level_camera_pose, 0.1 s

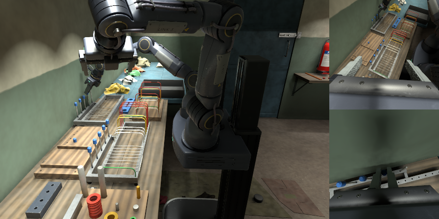R -504 451 1347, -56 82 12, 22 0 98, 14. L -158 137 609, -25 64 72, 94 0 33, 110. Base. Camera 1445, 0 39 92, 100 0 0
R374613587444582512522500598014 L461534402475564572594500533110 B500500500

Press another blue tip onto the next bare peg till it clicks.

R374614587444582512521500598000 L460534402
